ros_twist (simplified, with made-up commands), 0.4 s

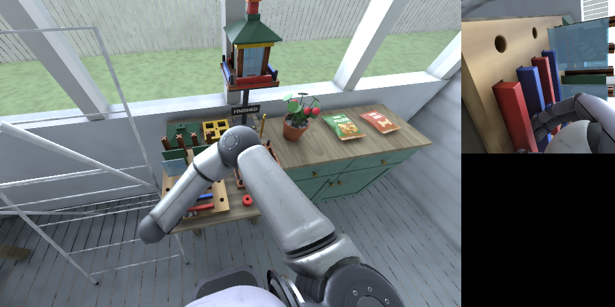R 381 46 841, -4 -50 -86, 100 -7 0, 19, tips 13 24 104, 20 55 105, 5 55 105, -8 33 56. Base. Head -15 51. Camera 124 -20 1440, 61 -17 -78, -27 -96 0

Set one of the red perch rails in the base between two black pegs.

twist: {linear: {x: -0.002, y: 0.001, z: -0.001}, angular: {x: 0.00, y: 0.00, z: 0.00}}
gripper: {position: 0.011}
thumb: {thumb_x: 0.000, thumb_y: 0.011, thumb_z: 0.000}
index: {index_x: 0.000, index_y: -0.011, index_z: 0.001}
middle: {middle_x: 0.000, middle_y: -0.012, middle_z: -0.001}
ring: {ring_x: 0.000, ring_y: 0.000, ring_z: 0.000}
cmd_vel: {linear: {x: 0.000, y: 0.000}, angular: {z: 0.000}}
head: {pan: 0.00, tilt: 0.00}
